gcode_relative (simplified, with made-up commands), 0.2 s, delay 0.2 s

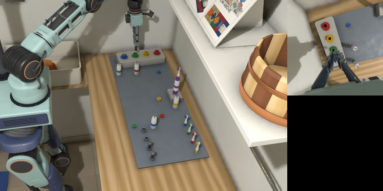R 550 454 153, 8 -1 -100, 1 -100 1, 13. Base. Camera 204 -951 1132, 20 69 -69, 97 -22 6

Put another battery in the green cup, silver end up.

G91 G1 X0.0 Y0.6 Z-6.1 A0.0 B0.0 C0.0 S8.9
